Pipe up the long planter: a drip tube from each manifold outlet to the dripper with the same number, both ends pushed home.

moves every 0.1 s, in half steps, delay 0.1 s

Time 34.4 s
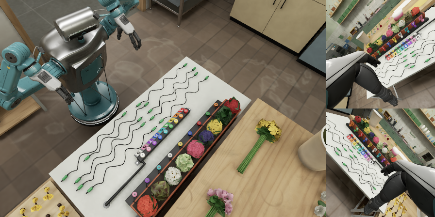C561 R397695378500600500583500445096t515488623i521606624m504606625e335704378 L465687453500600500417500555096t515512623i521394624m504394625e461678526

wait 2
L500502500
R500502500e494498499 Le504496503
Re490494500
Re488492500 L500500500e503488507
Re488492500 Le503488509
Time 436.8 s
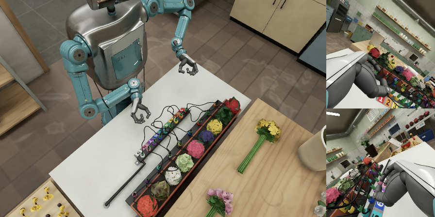C561 R492747372573522435433500425005t518532606i518562608m506544575e412745390 L545729438475520405403500526016t518475606i517431607m506456574e545701556

R540522464e515508523
R537516467e517506519
R535510471e519506519
R533508473e519504519
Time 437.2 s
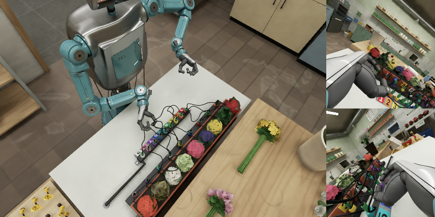C561 R500752364572523434433500426005t518532606i518562608m506544575e415747396 L545729438475520405403500526016t518475606i517431607m506456574e545701556

R530508474
R526506476
R521504479
R519504483
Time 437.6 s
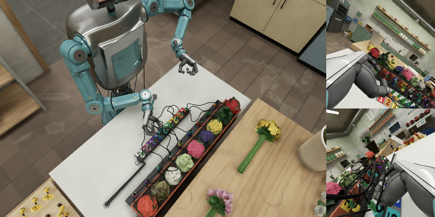C561 R507754358572523435433500426005t518532606i518562608m506544575e419747398 L545729438475520405403500526016t518475606i517431607m506456574e545701556

R516506486
R509504491
R503500496
hold
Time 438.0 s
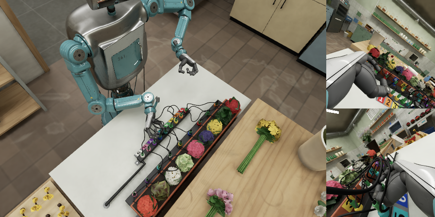C561 R510755355572523435433500426005t518532606i518562608m506544575e422747397 L545729438475520405403500526016t518475606i517431607m506456574e545701556

R500500500
Rt500503500i500497500
R500500500t500505500i500495500
R498498498
Ri501495500
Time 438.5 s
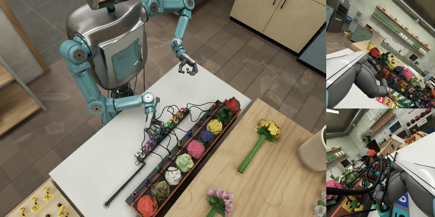C561 R510755355572523435433500426002t518534606i518560608m506544575e422747397 L545729438475520405403500526016t518475606i517431607m506456574e545701556

Rt500499500i501495500
Rt500496500i501495500
R500502500i500495500
R502504500t501505498i501495497m500500499
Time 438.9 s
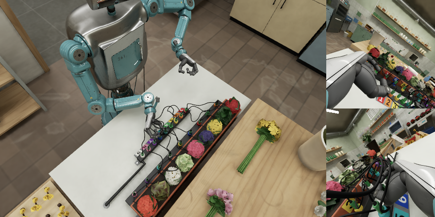C561 R510754355572523435433500426000t518535607i519554608m506544575e422747397 L545729438475520405403500526016t518475606i517431607m506456574e545701556

R502508502t502515492i503488491m500500497
R502514502t502518490i503487489
R498522502t502519489i503484488m500500497
R496530501t502520488i504482487m500500497
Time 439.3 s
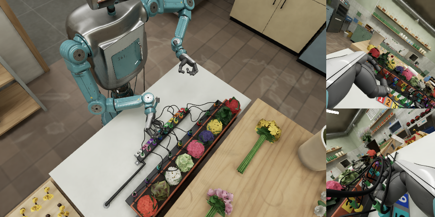C561 R510755355572522435433500426000t518537605i519552607m506544572e422747398 L545729438475520405403500526016t518475606i517431607m506456574e545701556

R496534501t503522486i505480485m500500497
R495534503t503524484i505478482m500500497
R495536503m500500497
Rm500500497
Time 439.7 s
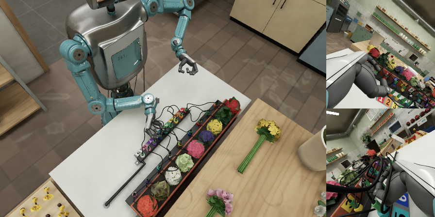C561 R510756355573520434433500426000t520538605i519552608m506544569e422747398 L545729438475520405403500526016t518475606i517431607m506456574e545701556

Rm500500497
hold
Rm500500497
R493534503
R496522501
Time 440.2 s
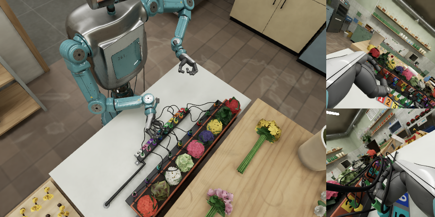C561 R510756355573520434433500426000t520538605i519552608m507544565e422747398 L545729438475520405403500526016t518475606i517431607m506456574e545701556

R498510502
R500500500
R502494500
R502494500
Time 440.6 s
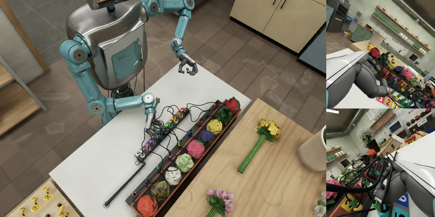C561 R510756355572523435433500426000t519538605i519552608m507544563e422747398 L545729438475520405403500526016t518475606i517431607m506456574e545701556

R500494500
hold
Rt503524483i506477480m500501499
Ri506477481m500501500
Rt501517489i504484487m500500502
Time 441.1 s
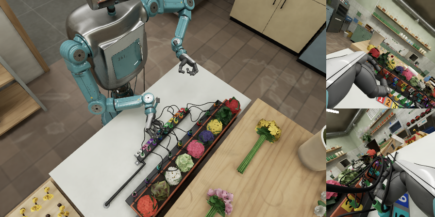C561 R510755355572523435433500426000t519539605i519552608m507545563e422747398 L545729438475520405403500526016t518475606i517431607m506456574e545701556

Rt500504497i501498496m500499507
R500494502t499494501i499509499
Rt499492503i499510500m500500509
Rt500491503i499510501
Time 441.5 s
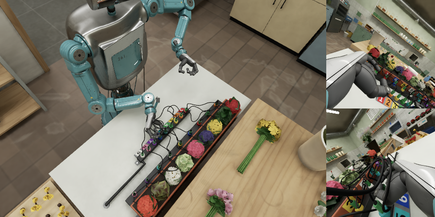C561 R510754355572522435433500426000t518537605i519557607m507544569e422747398 L545729438475520405403500526016t518475606i517431607m506456574e545701556

R498504502t499495501i499504501m500499503
R491502509t500499499m500500502e494502497
R481498517i500499500e486504498
R474494524500502500500
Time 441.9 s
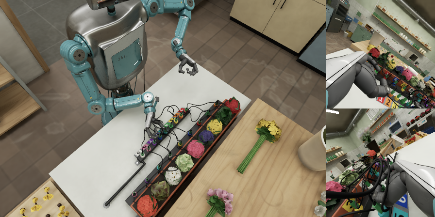C561 R509754356572523435433500426008t517531607i518563608m507543574e422747398 L545729438475520405403500526016t518475606i517431607m506456574e545701556

R469492528e473510520
R465492533500500500500e465514531
R460490536e463514529
R458484538e462512526
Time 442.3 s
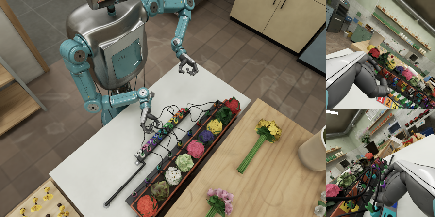C561 R502752363572523435433500426007t518531607i518563608m507544575e416749401 L545729438475520405403500526016t518475606i517431607m506456574e545701556

R455478540e460512538
R452470537e460510536
R452462533500502500500e462508535
R454454511500504500500e469504530
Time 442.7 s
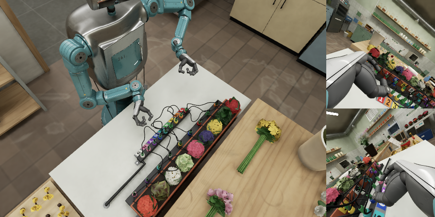C561 R492746371572523435433500426007t518531607i518563608m507544575e407751408 L545729438475520405403500526016t518475606i517431607m506456574e545701556

R457448489500506500500e476500512
R462448472500506502500e486500502
R465450462502506502500e491502509
R468450457502506502500e497500504
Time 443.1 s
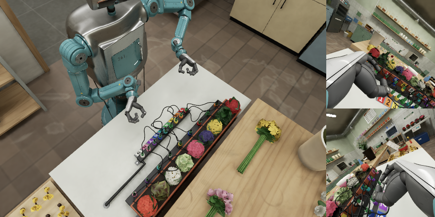C561 R483736368569524432430500428007t518531607i518563608m507544575e402752412 L545729438475520405403500526016t518475606i517431607m506456574e545701556

R468450459502508500500e502498488
R473456463500506500500
R480468473500504502500
R488482484
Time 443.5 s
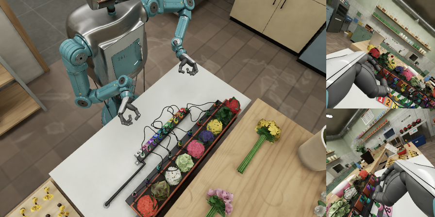C561 R477726360566526430427500431007t518531607i518563608m507544575e402752410 L545729438475520405403500526016t518475606i517431607m506456574e545701556

R495492495500502500500
hold
hold
hold
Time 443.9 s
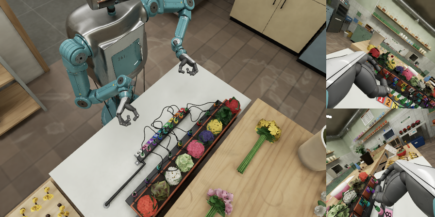C561 R475724358566526429427500432007t518531607i518563608m507544575e402751409 L545729438475520405403500526016t518475606i517431607m506456574e545701556

hold
hold
hold
hold
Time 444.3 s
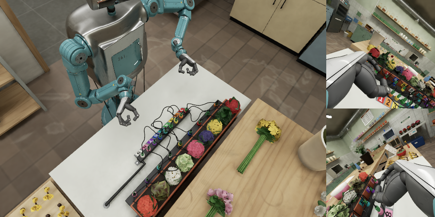C561 R475724358566526429427500432007t518531607i518563608m507544575e402751409 L545729438475520405403500526016t518475606i517431607m506456574e545701556

hold
hold
hold
hold
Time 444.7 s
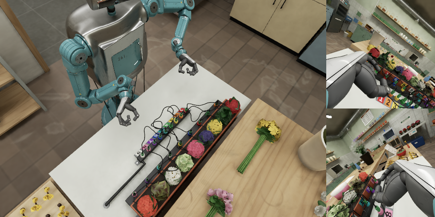C561 R475724358566526429427500432007t518531607i518563608m507544575e402751409 L545729438475520405403500526016t518475606i517431607m506456574e545701556

done
